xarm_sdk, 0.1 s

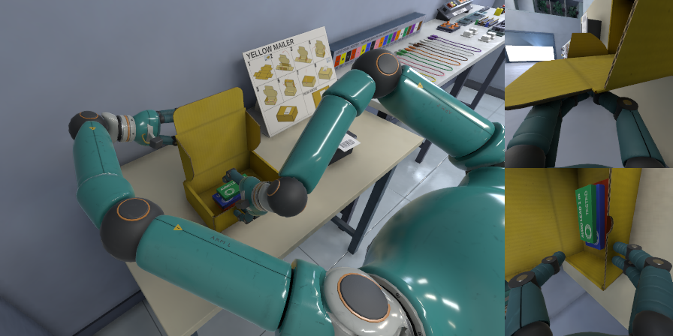R 473 170 894, 75 1 -66, -66 -2 -75, 70, tips 0 -44 145, 12 43 146, -12 43 147. L 650 182 1003, -6 -94 -35, 2 35 -94, 0, tips 0 4 145, 12 -4 146, -12 -6 146. Base. Camera 57 423 1444, 59 -44 -68, -59 -80 0
right.set_servo_cartesian([472.8, 170.3, 894.4, -131.3, -0.2, -88.7])
right.set_gripper_position(475)
right.move_thumb(0.0, -44.5, 145.5)
right.move_index(11.5, 43.1, 146.4)
right.move_middle(-11.5, 43.1, 146.5)
left.set_servo_cartesian([650.1, 181.6, 1003.3, -110.4, 0.2, 176.5])
left.set_gripper_position(0)
left.move_thumb(0.0, 3.7, 145.0)
left.move_index(11.5, -4.3, 146.3)
left.move_middle(-11.5, -6.0, 145.9)
base.move(0.0, 0.0, 0.0)

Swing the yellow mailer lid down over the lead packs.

right.set_servo_cartesian([473.0, 170.2, 894.3, -131.3, -0.3, -88.7])
right.move_thumb(0.0, -43.8, 145.7)
right.move_index(11.5, 43.0, 146.4)
right.move_middle(-11.5, 42.8, 146.5)
left.set_servo_cartesian([644.1, 182.1, 1004.2, -110.9, 0.3, 176.5])
left.move_thumb(0.0, 1.9, 144.3)
left.move_index(11.5, -1.6, 144.9)
left.move_middle(-11.5, -5.5, 145.5)
